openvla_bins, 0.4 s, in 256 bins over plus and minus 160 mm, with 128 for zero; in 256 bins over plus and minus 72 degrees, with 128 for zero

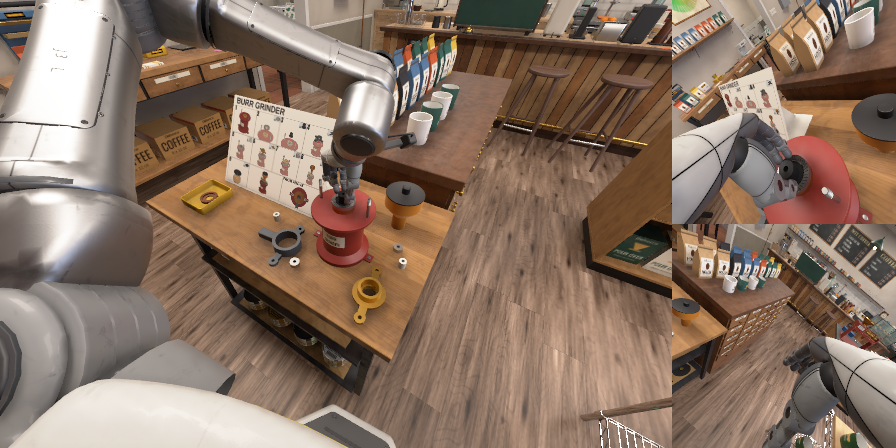R 500 17 126, 0 70 71, 42 -65 64, 104, tips 9 -10 133, 25 112 135, 7 113 135, -11 113 131. L 19 -72 564, 2 71 71, 35 66 -67, 31, tips 15 -27 134, 26 -74 135, 6 -74 135, -11 -43 70. Base. Head 25 45. Camera 546, 0 -70 -71

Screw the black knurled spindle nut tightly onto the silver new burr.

128 128 128 128 128 128 255 128 128 128 128 128 128 128 128 128 128 128 128 128 127 128 128 65 64 76 128 128 128 128 128 128 128 128 128 128 128 129 128 128 128 128 128
